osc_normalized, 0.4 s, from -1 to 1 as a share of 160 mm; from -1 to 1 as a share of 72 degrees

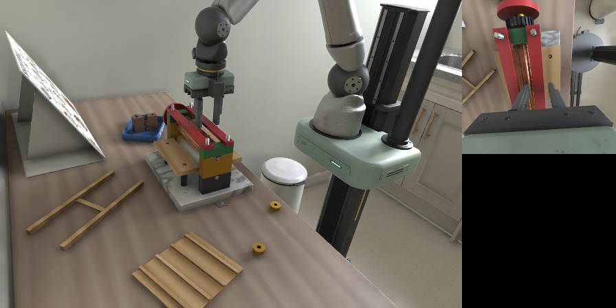R 489 -28 156, 0 0 -100, -100 1 0, 38. Base. Camera 851 637 506, -48 -72 -50, -86 51 8

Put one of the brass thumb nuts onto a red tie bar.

[0.002, 0.031, 0.130, 0.000, 0.000, 0.010, 0.30, 0.000, 0.000, 0.000]
